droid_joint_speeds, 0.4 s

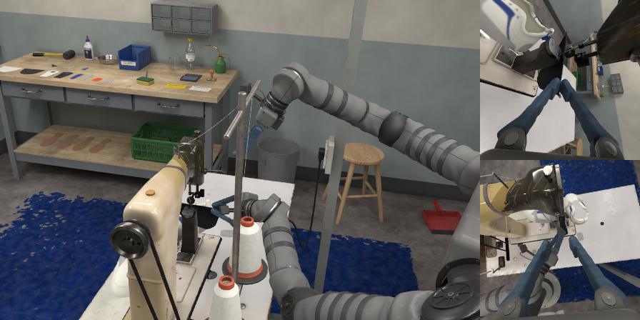R joints 89 32 -64 79 -140 105 -13, 715 -164 1146, 46 20 -86, 40 -92 0, 40. L joints 51 -10 -51 59 2 -58 -53, 779 -136 934, 89 -19 -41, 24 -57 79, 1. Camera 51 833 1713, 50 -74 -45, -82 -57 4

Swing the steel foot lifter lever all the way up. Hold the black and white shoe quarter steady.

[0.00, 0.00, 0.00, 0.00, 0.00, 0.00, 0.00, 0.68, -0.01, 0.01, 0.00, 0.03, 0.01, -0.02, 0.00, 0.75]
